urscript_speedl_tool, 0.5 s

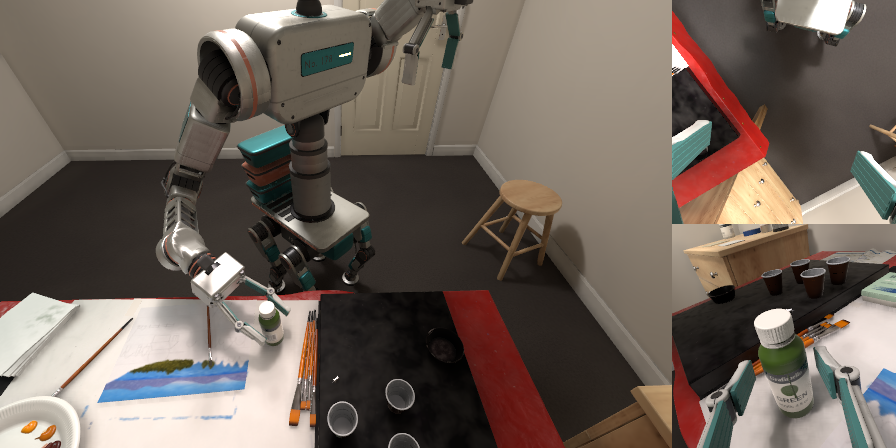R -139 584 347, 80 34 -49, -52 1 -85, 68. L 195 188 685, 0 100 0, 69 0 72, 144. Camera 643, 0 66 75, 100 0 0

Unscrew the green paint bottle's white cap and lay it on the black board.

speedl(in_tool([0.001, 0.000, 0.015, -0.01, 0.00, 0.00]), a=5) # right
rq_move(135) # right
speedl(in_tool([0.000, 0.000, 0.000, 0.00, 0.00, 0.00]), a=5) # left
rq_move(0) # left
